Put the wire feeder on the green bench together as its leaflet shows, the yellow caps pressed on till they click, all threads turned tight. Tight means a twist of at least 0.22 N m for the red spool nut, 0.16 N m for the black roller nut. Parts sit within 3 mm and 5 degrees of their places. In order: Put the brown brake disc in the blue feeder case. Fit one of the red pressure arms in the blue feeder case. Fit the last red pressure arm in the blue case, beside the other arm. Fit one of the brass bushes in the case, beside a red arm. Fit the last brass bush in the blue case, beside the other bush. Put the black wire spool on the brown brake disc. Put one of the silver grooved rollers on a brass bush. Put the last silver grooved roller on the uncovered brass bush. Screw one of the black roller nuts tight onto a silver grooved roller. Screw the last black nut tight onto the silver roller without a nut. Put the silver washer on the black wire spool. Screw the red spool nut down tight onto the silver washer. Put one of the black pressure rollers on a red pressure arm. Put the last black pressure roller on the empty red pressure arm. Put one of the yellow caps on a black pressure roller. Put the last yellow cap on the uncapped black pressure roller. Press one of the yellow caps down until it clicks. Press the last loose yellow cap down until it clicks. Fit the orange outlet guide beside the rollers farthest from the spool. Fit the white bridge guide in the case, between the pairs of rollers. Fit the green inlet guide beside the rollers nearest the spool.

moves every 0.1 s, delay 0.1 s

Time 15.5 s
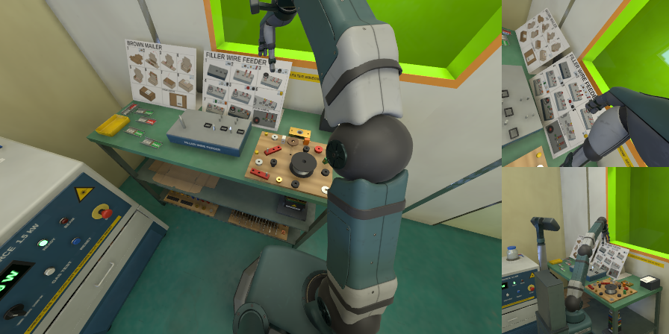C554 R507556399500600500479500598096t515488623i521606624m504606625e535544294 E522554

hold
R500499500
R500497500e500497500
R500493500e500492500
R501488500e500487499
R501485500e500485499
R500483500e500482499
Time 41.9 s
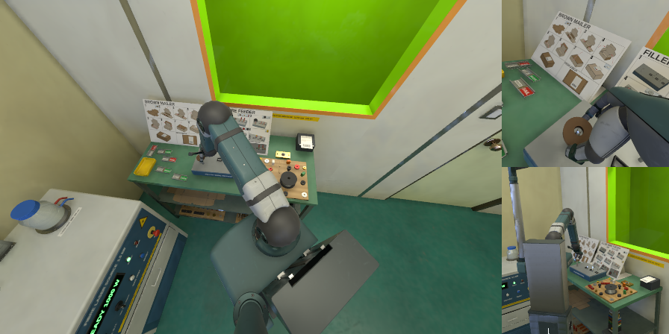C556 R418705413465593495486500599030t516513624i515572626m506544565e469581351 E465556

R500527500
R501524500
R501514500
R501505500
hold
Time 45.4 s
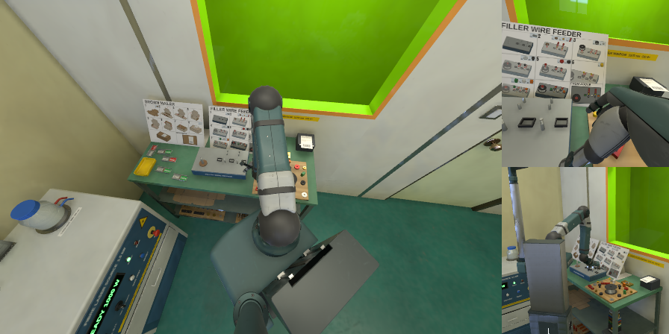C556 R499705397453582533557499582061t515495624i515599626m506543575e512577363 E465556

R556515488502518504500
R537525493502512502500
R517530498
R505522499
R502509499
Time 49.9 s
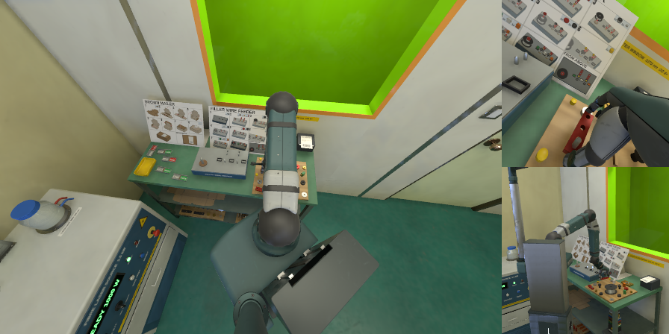C556 R513719406483598505528500596051t513503624i516593626m506545564e518582365 E465556

R441475522501491503500
R441475522501492504500
R441475523501492504500
R441476522500493503500
R440475522500493504500
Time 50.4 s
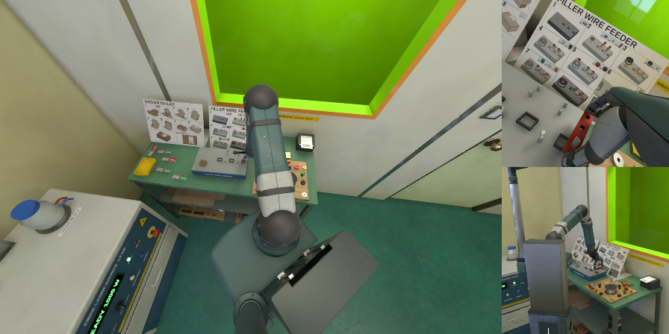C556 R481705419477597503512500599051t515502625i516592626m506545564e499572359 E465556

R441475521500494504500
R446484520501495503500
R454502517500496503500
R468520511500497502500t502508500i500494500
R485531505
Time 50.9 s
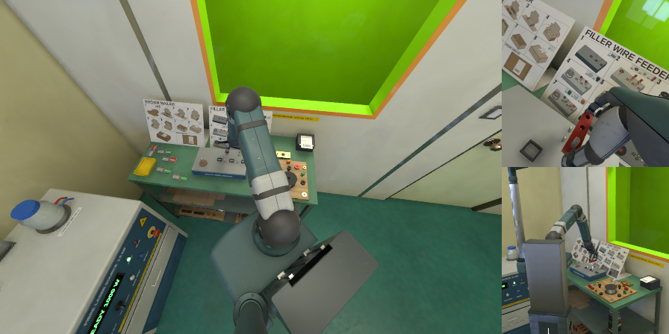C556 R457701428472596501504500600051t515502625i516592626m506545564e489573357 E465556

R496528501
R500515499
hold
R501500499
Rt500506500
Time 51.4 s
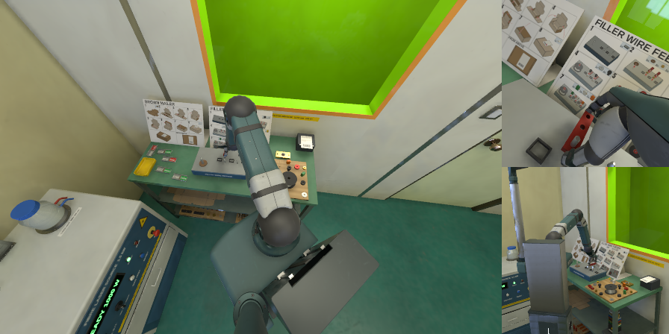C556 R455709429471596501503500600051t516503624i515593625m506545564e486582361 E465556

hold
R500501500
R500505498
R500510497
R500513498
R500513499
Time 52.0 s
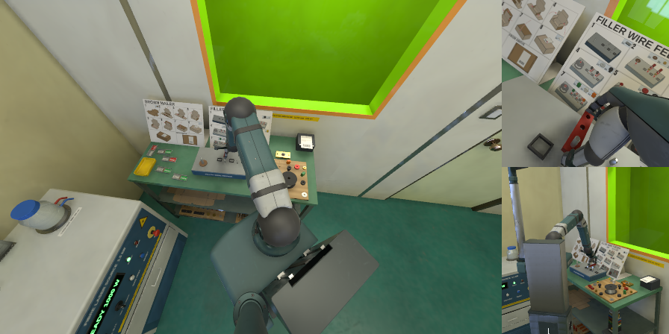C556 R455712428471596501503500600051t516503624i515593625m506545564e486584361 E465556

R500512499
R500511499
R500507500
hold
hold
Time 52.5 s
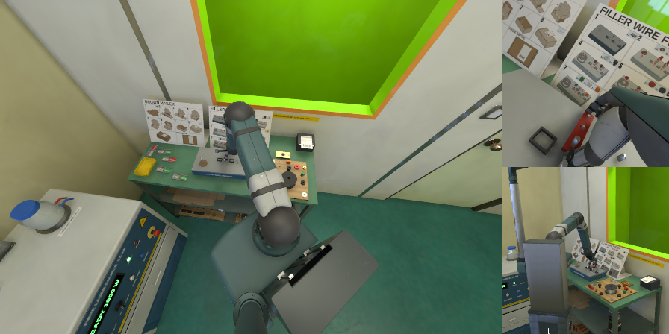C556 R455718428471596501503500600051t516503624i515593625m506545564e486589363 E465556

hold
hold
Rt500505501i500494501
R500500500t500502500i500498500
Rt500499500i500501500
Rt500497500i500503500
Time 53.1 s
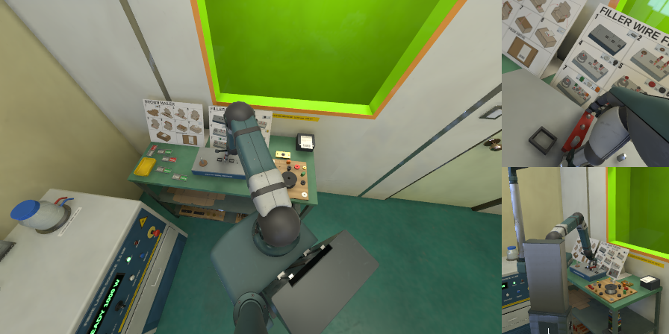C556 R455718428471596501503500600052t516502624i515594625m506545564e485589363 E465556

Rt500496500i500504500
hold
Ri501500500
Rt500496499i500499500
R500498499
R500492499
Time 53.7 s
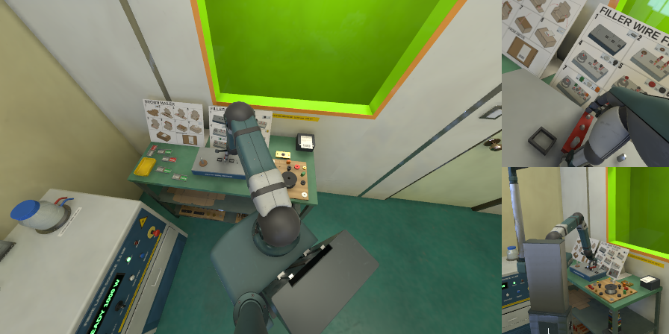C556 R455718428471596501503500600055t516501624i516597625m506545564e486589363 E465556

R500484499t500495500
R500479499
R500480499t500494499
R500488499
hold
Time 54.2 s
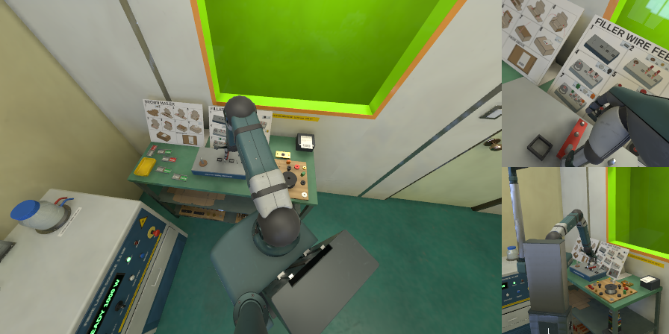C556 R455709428471596501503500600059t516497624i515596625m506545564e486582360 E465556

R499499500m500500501
Rt500501501m500499505
Rt499502501m500500506
Rm500500506
R500492500t500513500i500487500m500500506
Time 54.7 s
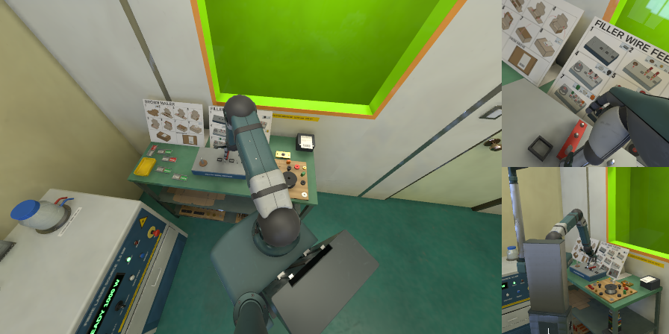C556 R455709428471596501503500600059t515496624i515596625m506544569e486581360 E465556

R501479500
R507475491t500511500i500488500
R518484477500501499500t500511500i500488500
R527497465500501498500t500512500i500488500
R531506460500501498500t500511500i500489500
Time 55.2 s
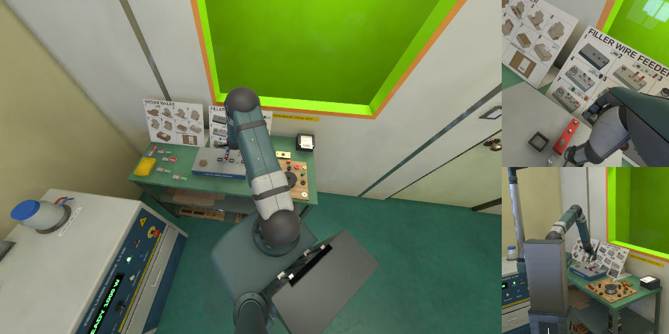C556 R462701420472596501504500600031t516514624i515576625m506544574e490572356 E465556

R531510458500501498500t500509500i500495500
R532512458499501498500t500502499i501495499
R532512458499502497500t501514497i502482496m500500497
R533512458499502498500t500502500i500497500m500499500
R533511459500503498500t501513498i501489498m500500498
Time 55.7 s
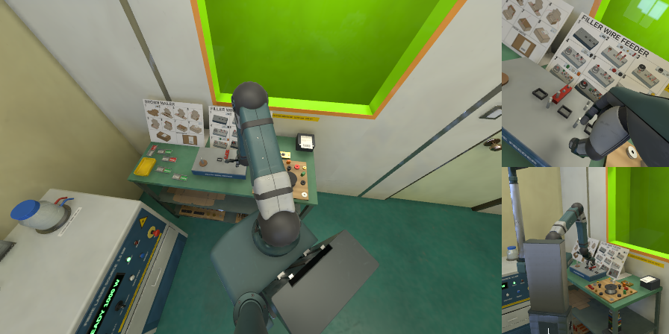C556 R476706400476597502506500600011t516527623i517562624m506544573e494569356 E465556

R533512458500503498500t499495501i498510502m500500502
R533512458499504498500i499508501
R533512458499504498500
R533512458499505498500
R533512458499506498500
